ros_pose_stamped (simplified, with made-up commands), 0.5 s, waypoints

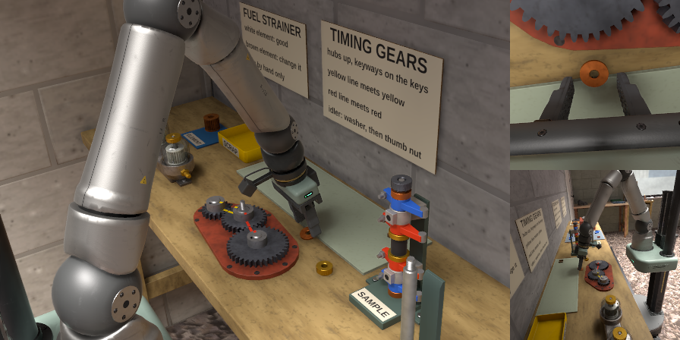R 489 180 26, 25 0 -97, 5 100 1, 50. Camera -61 -683 701, 40 78 -47, 87 -49 -8
pose: {position: {x: 0.4887, y: 0.1797, z: 0.0256}, orientation: {x: 0.028, y: 0.991, z: 0.003, w: 0.127}}
gripper: {position: 0.0500}

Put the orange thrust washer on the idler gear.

pose: {position: {x: 0.4884, y: 0.1787, z: 0.0081}, orientation: {x: 0.030, y: 0.991, z: 0.003, w: 0.128}}
